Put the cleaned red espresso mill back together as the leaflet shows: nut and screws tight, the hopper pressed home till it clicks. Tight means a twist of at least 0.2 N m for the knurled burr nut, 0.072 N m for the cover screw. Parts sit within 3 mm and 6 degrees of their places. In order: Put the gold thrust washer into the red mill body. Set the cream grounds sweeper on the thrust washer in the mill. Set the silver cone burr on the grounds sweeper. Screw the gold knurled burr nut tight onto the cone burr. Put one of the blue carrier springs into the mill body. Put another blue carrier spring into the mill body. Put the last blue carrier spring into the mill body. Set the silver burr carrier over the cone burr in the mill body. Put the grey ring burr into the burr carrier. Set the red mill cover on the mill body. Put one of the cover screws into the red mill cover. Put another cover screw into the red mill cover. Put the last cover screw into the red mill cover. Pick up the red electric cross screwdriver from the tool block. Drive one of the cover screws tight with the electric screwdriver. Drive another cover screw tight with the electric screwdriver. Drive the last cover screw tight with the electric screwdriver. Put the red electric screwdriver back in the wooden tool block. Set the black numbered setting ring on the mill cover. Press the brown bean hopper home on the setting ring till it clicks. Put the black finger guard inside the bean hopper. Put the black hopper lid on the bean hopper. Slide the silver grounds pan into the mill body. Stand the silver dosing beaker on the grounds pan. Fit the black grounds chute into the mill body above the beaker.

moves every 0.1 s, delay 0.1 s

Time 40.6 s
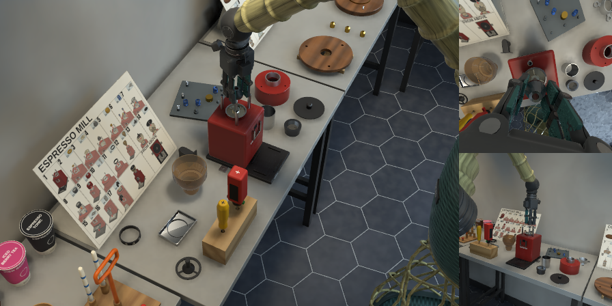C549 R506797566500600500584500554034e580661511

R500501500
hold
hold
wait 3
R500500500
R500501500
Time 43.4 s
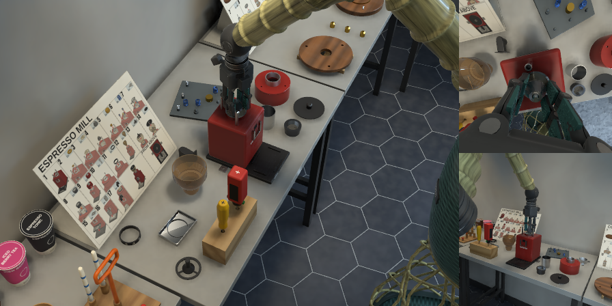C549 R506809566500600500585500553034e575666515

R500502500
R500501500
hold
hold
R500500500
hold
hold
hold
R500499500
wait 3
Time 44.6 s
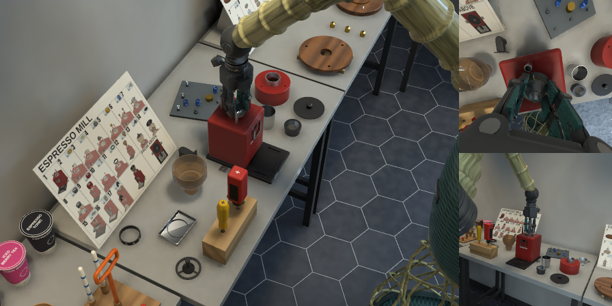C549 R506810566500600500585500553034e575667515

R500500499500500500510
R500500499500500500508
hold
hold
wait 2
R500495500
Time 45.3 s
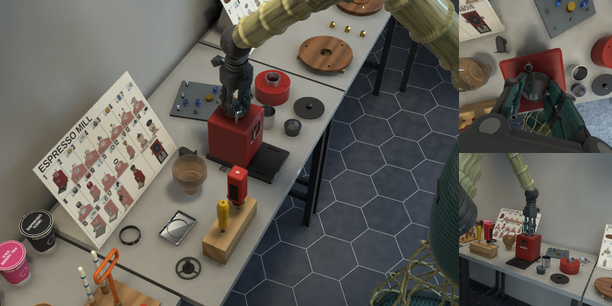C549 R506810566500600500585500553042e575667515

R501488500
R501478500
R500470500
R498464505500498500500
R495465513500496500500
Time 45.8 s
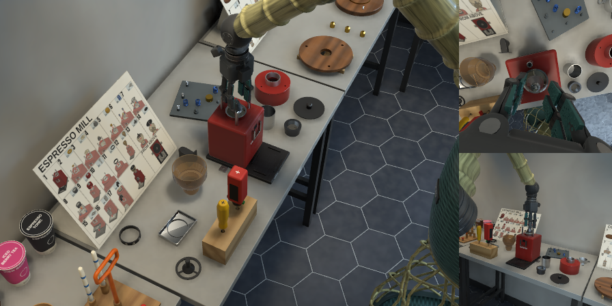C549 R505797567500600500584500554042e580661513

R490480529500494500500
R484499544500494500500
R481515551500494499500
R482522550500494499500
R484526545500494500500e479527538
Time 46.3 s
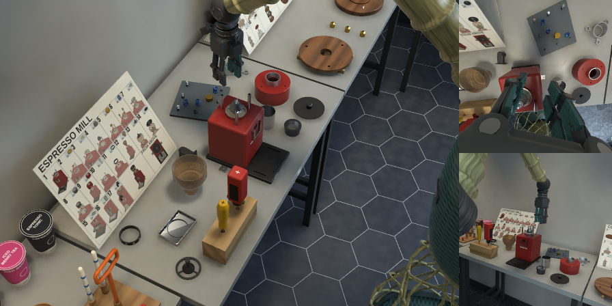C549 R497797589501600500577500563042e576667530

R485530542501495501500
R485536539501495501500
R485541537501494501500
R487543536500494501500
R488542533500495501500
